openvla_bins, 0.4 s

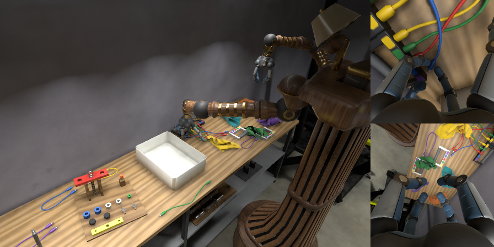R 545 -311 1795, -5 84 55, -41 -52 75, 44, tips 0 -32 178, 31 0 179, 0 31 178, -32 0 179. L 4 98 1974, -5 84 54, 89 29 -35, 163, tips 0 148 155, 19 -2 178, 0 -34 132, -20 0 178. Base. Camera 1170, 5 -84 -54

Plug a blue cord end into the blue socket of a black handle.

128 128 128 128 128 128 57 128 128 128 128 128 128 128 128 128 128 128 128 131 128 128 128 94 106 212 128 128 128 128 133 130 128 128 128 128 128 128 128 128 128
